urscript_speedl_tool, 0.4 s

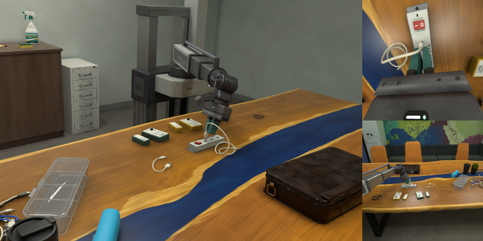R 140 484 1274, -27 93 -24, -67 0 74, 6. Base. Camera 545, 2 33 94, 100 -6 0

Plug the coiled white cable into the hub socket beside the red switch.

speedl(in_tool([-0.004, 0.000, 0.010, 0.01, 0.00, 0.00]), a=5)
rq_move(254)
set_base([0.000, 0.000, 0.000])
